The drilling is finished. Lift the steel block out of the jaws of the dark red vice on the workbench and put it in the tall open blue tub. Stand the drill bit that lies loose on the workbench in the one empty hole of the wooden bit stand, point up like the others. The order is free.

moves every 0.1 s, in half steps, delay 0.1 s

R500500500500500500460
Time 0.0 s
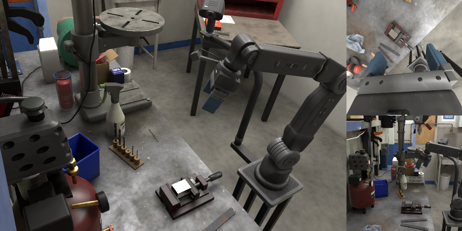C538 R542619427468595498512506599094

R495512505494514493460
R485528513483536484460
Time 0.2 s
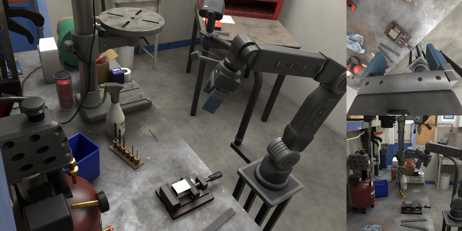C538 R542620427468595498513507599094

R477546521476560473500
R472556526470574467460
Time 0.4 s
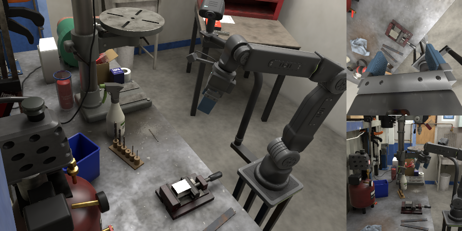C538 R539625429477597495536514592083

R469560531469582463460
R468558536470586460460
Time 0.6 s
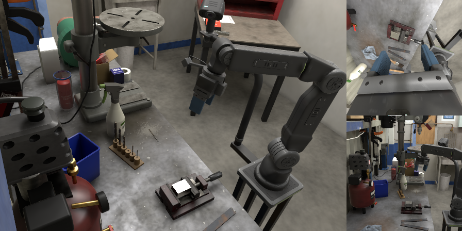C538 R537630431485598490557517581069

R469558538474586459460
R469556538478586458500
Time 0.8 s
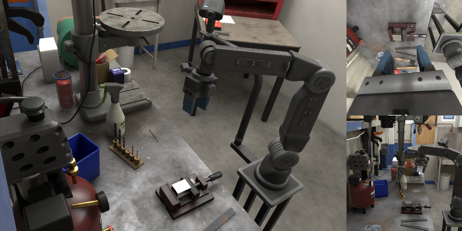C538 R533636435495598483581514557051

R469556540480586458500
R470556543482588457500
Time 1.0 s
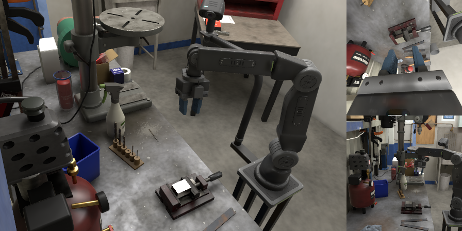C538 R529643440506596473598500521029

R472558547485588454500
R470558548489586451500
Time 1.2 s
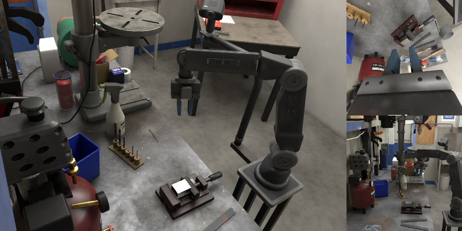C538 R527647444510594467599488497025

R470560550492586448500
R471560554495586445500
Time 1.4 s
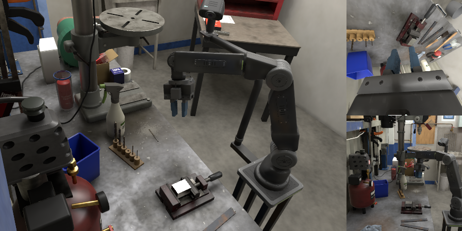C538 R524654449515590459590470468025

R470562556499584444500
R470566556503584443500
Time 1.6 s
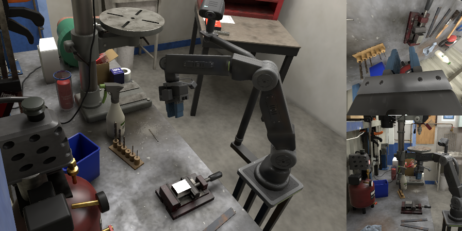C538 R521660455519586452568453444025

R470568556506584440500
R470570558510582439500
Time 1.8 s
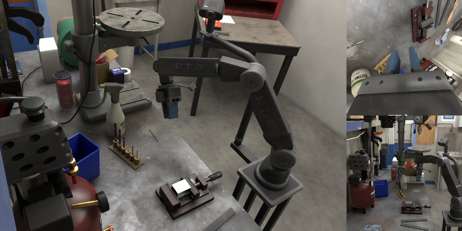C538 R518667461521582447537443427025

R468574559516580438500
R468578557522580436500
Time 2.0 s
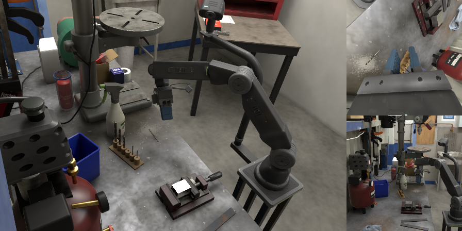C538 R514675467524579443501441419025

R464580556530580438500
R461580554535578440500
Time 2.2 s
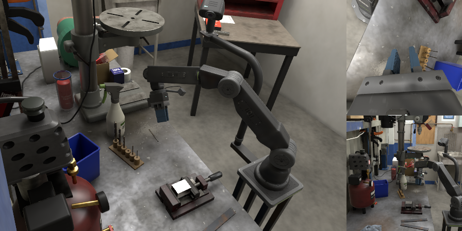C538 R511683473526578443465453419025

R462576550539574448500
R462572544542568455500
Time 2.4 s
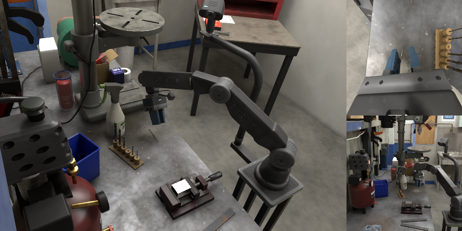C538 R506693480528580447430479432025

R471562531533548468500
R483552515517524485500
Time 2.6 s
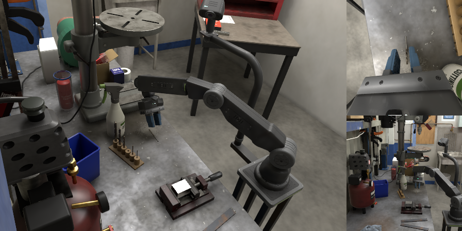C538 R503699483528583452418495443025

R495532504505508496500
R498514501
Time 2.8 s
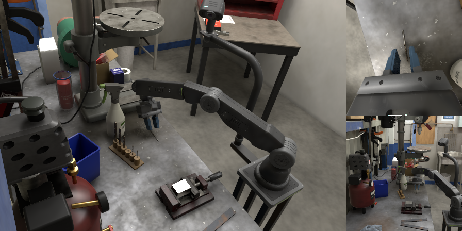C538 R502704484529584453415500448025

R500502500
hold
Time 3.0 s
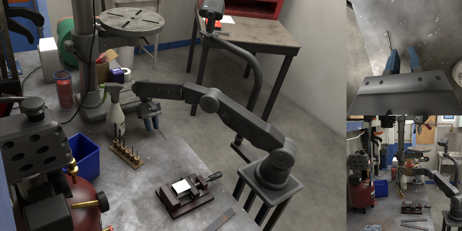C538 R502704484528584453414500448025

hold
R518498512500500500495
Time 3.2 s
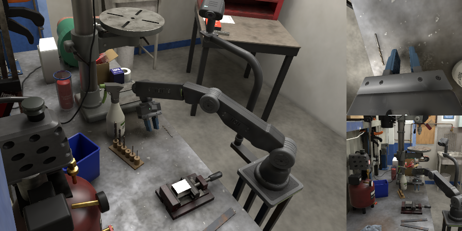C538 R502704484528584453414500448025

R537498523500498500500
R553496533
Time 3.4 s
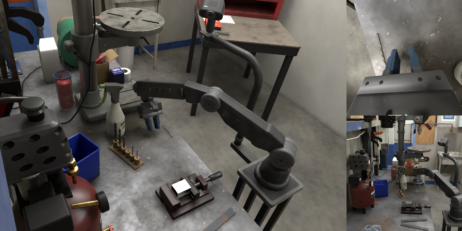C538 R506704487528584453415500448025

R555498535500496500500
R545502529
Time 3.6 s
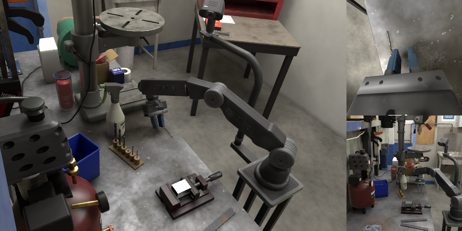C538 R510704489529584454415500447020

R530510517
R515516508
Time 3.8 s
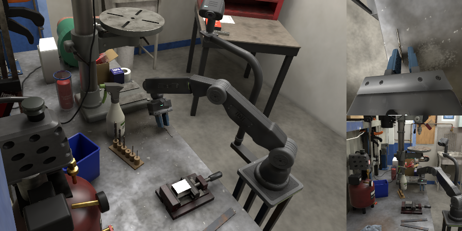C538 R514704492529584454415500447020

R505516503
R500510500
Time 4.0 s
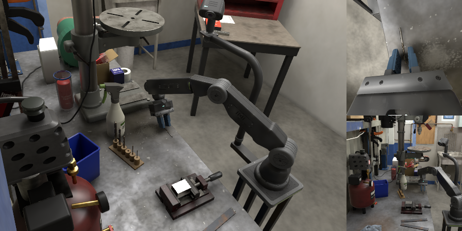C538 R516706493529584454416500446020

hold
R500502500500500500480
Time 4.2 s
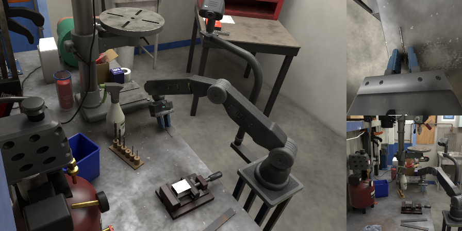C538 R516707493529584454416500446020

hold
hold
hold
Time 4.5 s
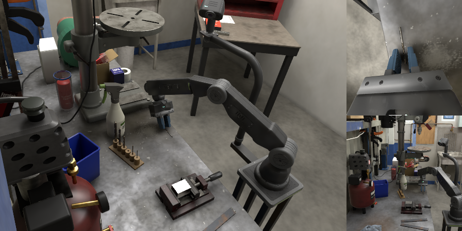C538 R516707493529584454416500446015

hold
hold
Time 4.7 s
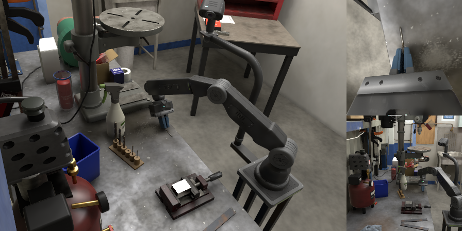C538 R516707493529584454416500446004

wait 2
R496482495499498504500
R493462489496494509500
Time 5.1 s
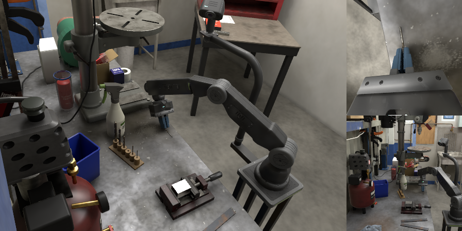C538 R516707493529584454416500446003

R480454472488482530500
R466464453479468553500
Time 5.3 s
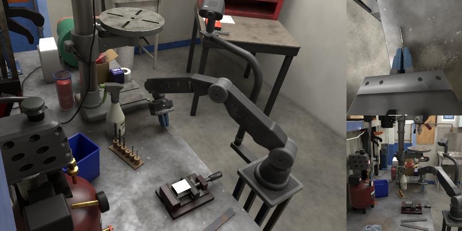C538 R515703492527584454417497445003

R459468443479462566500
R457470441482460571500
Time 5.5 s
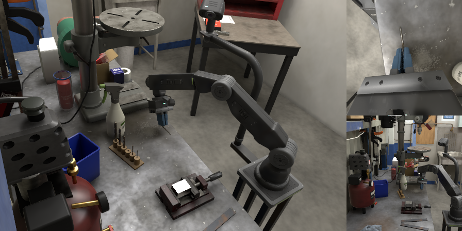C538 R512699487517585450425478437003

R457472441489462574500
R457470443496462574500
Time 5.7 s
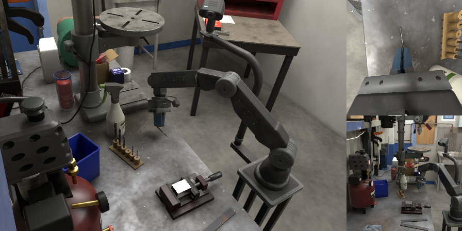C538 R507696481503584446443457430003

R457468443502464574500
R458468445506466575500
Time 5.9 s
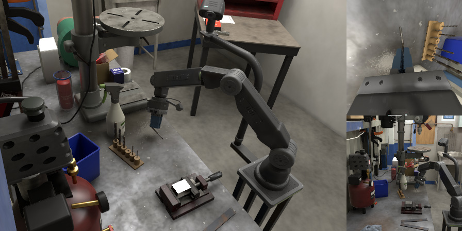C538 R501692473484581443474441424003

R460468447513468575500
R460466447520468573500
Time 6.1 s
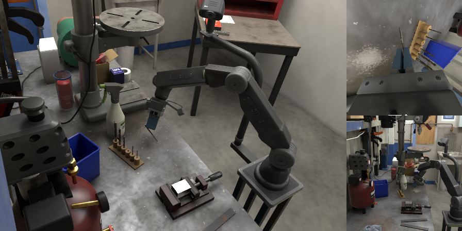C538 R498690469473578443493439421003

R460466445527470574500
R462464444532474572500
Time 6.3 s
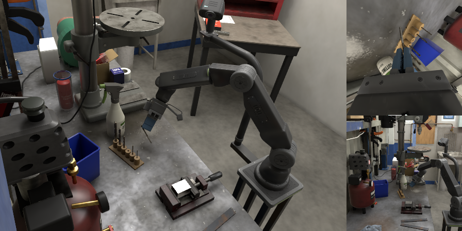C538 R494686463459572444518446418003

R463464442538476568500
R464464444538480562500
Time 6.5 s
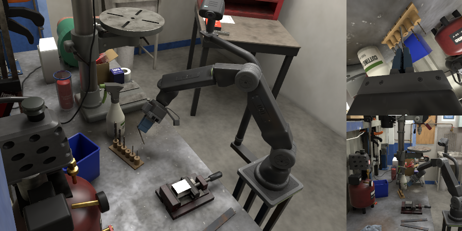C538 R489682456443564449541469415003

R471482454529486546500
R481502468520490528500
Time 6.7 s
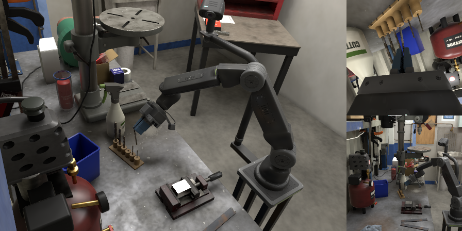C538 R485678450433558453551490415003

R489520482510494514500
R492526492
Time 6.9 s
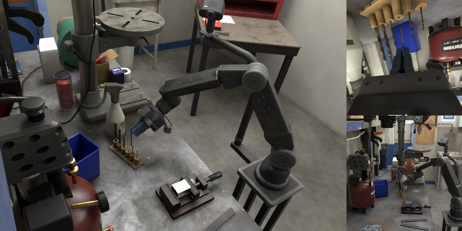C538 R483679448430555454554498416003

R496518499
hold
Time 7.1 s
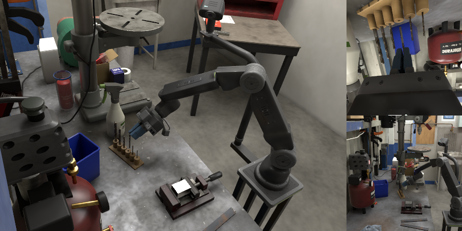C538 R483682446430555454555500416003

hold
R500502500
hold
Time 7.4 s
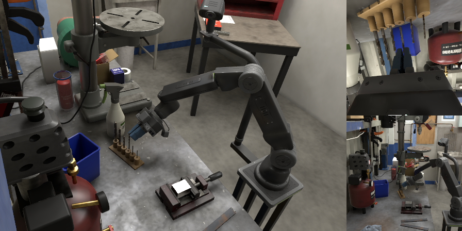C538 R482682447430554454555500416003

R498504499498500501500
R498506499
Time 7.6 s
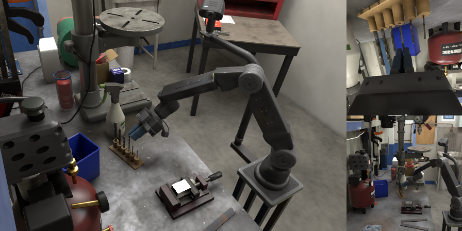C538 R482682446430554454555500416003

R498508501
R498506501
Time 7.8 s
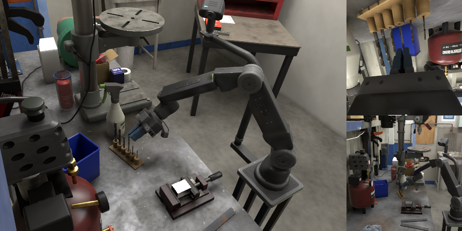C538 R482683446430554454555500416003

R498504501
R500504500
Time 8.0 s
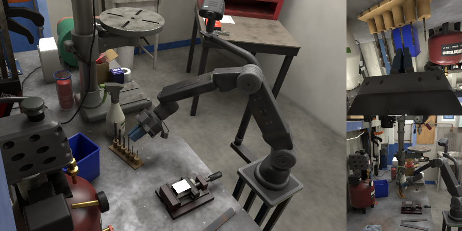C538 R482684446430554454555500416003

R500506500
R500506500
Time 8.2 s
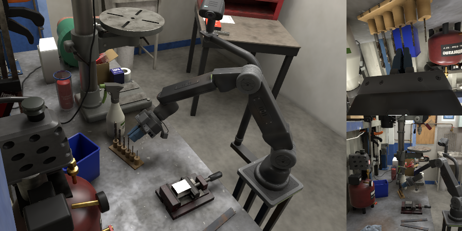C538 R482684446430554454555500416003

R500506500
R500506500
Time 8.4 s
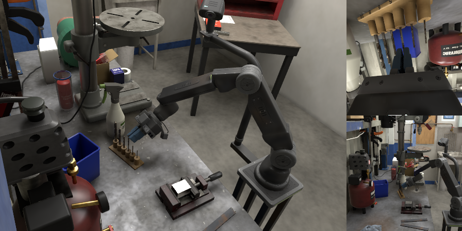C538 R482685446430554454555500416003

R500510500
R500512500
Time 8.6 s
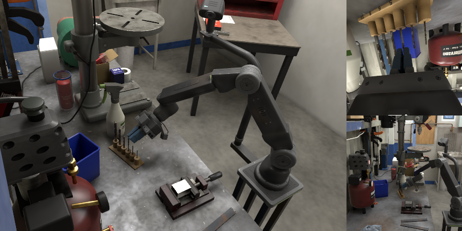C538 R482685446430554454555500416003

R500512500
R500510500
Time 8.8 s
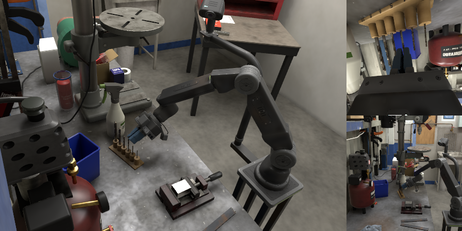C538 R482687446430554454555500416003

R500510500
R500510500
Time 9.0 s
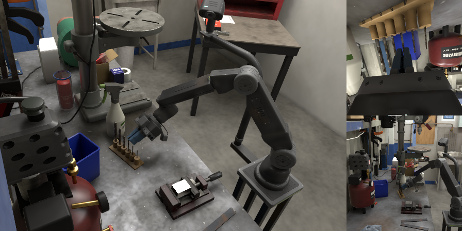C538 R482688446430554454555500416003

R500510500
R500512500
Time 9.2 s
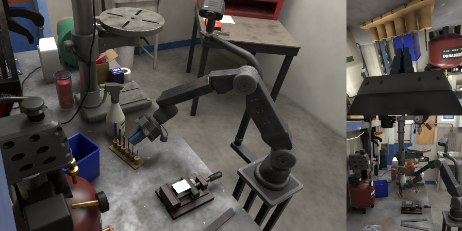C538 R482689446430554454555500416003

R500512500
R500512500
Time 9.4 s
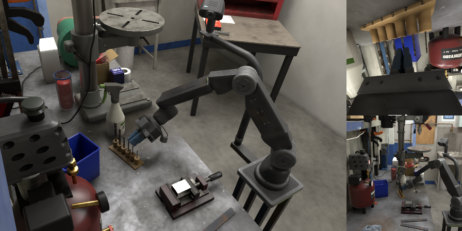C538 R482690446430554454555500416003

R500510500
hold
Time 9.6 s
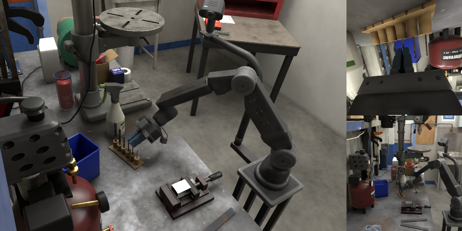C538 R482691446430554454555499416003

hold
hold
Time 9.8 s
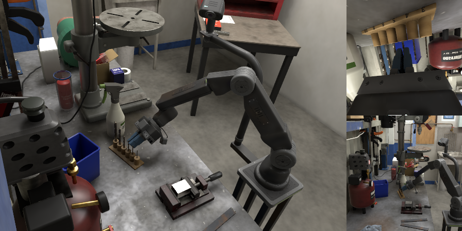C538 R482692446430554454555500416003

R500500500500500500510
hold
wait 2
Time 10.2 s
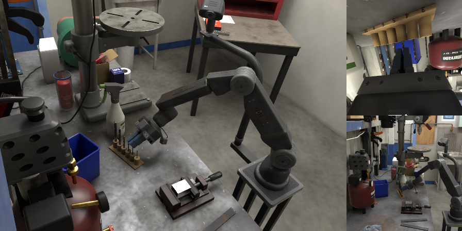C538 R482692446430554454555500416005

hold
hold
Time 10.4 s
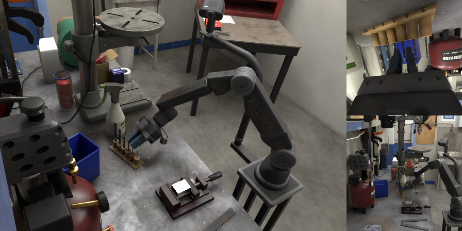C538 R482692446430554454555500416013

R502488501
R507470504
